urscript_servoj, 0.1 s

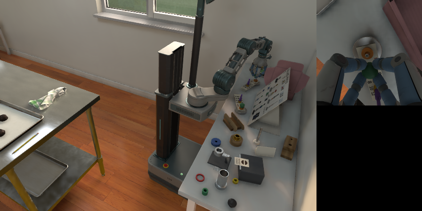R joints -39 -35 39 70 0 71 149, 319 563 93, 0 0 -100, 26 -96 0, 24, tips 0 -20 156, 21 0 156, 0 23 156, -21 0 157. Torso joints 539. Base. Camera 542 -1236 1017, -43 67 -61, 84 55 0
servoj([-0.6861, -0.6046, 0.6752, 1.2239, -0.0039, 1.2376, 2.5979])
rq_move(218)
set_thumb([0.000, -0.020, 0.156])
set_index([0.021, 0.000, 0.156])
set_middle([0.000, 0.023, 0.156])
set_ring([-0.021, 0.000, 0.157])
set_torso([0.539])
set_base([0.000, 0.000, 0.0000])

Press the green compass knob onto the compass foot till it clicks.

servoj([-0.7135, -0.5713, 0.7213, 1.1639, -0.0041, 1.2515, 2.5921])
rq_move(241)
set_thumb([0.000, 0.005, 0.142])
set_index([-0.019, 0.002, 0.127])
set_middle([0.000, -0.019, 0.123])
set_ring([0.021, 0.002, 0.124])
set_base([0.000, 0.000, -0.0001])
